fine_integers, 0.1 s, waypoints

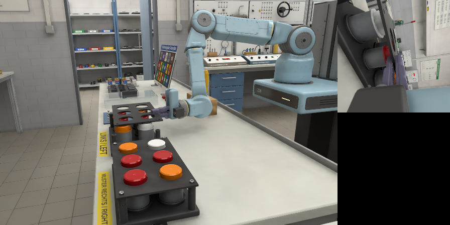R 692 119 85, 96 28 -1, 1 0 100, 4. Base. Camera 831 952 335, -21 -94 -28, -97 23 -3
69182,11894,8531,10719,14179,14126,361,0,0,0

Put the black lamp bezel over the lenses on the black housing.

70018,14101,10027,10630,14156,14039,44,3,-60,0
